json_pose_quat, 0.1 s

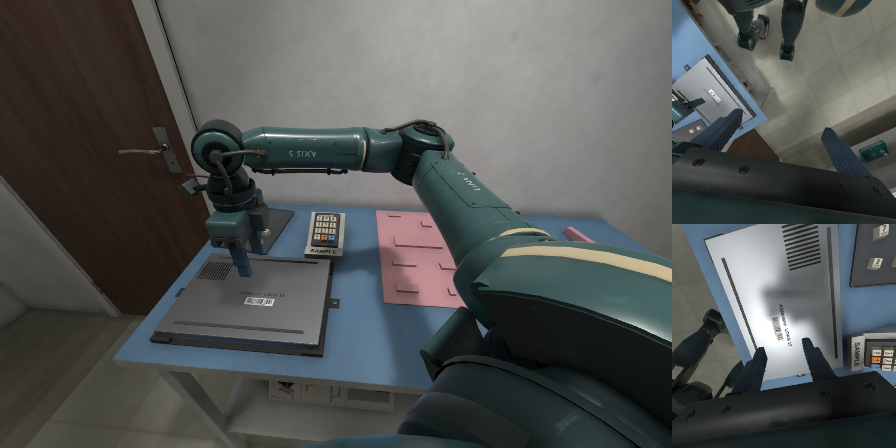R 449 -144 136, 0 0 -100, 71 -70 0, 50. L 316 157 399, 0 0 -100, 0 100 0, 110. Base. Head -40 36. Camera 97 -56 448, 62 -52 -58, -64 -77 0
{"right": {"position": [0.449, -0.144, 0.136], "rotation": [0.001, -0.922, -0.386, -0.002], "gripper": 0.050}, "left": {"position": [0.316, 0.157, 0.399], "rotation": [0.000, 0.000, -1.000, 0.000], "gripper": 0.110}, "base": [0.000, 0.000, 0.000], "head": [-0.697, 0.620]}

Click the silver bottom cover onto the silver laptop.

{"right": {"position": [0.423, -0.150, 0.161], "rotation": [0.002, -0.923, -0.386, 0.000]}}
